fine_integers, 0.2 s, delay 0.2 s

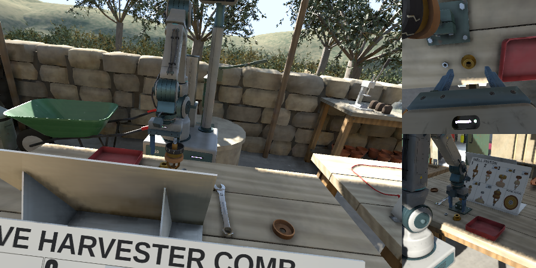R 365 24 74, 0 0 -100, 5 -100 0, 74. Base. Camera 1022 183 442, -92 -5 -39, -10 99 10
36497,2417,7370,31380,736,44,7436,0,0,0

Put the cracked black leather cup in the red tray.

36690,2655,16999,31382,738,11,7436,-4,0,3
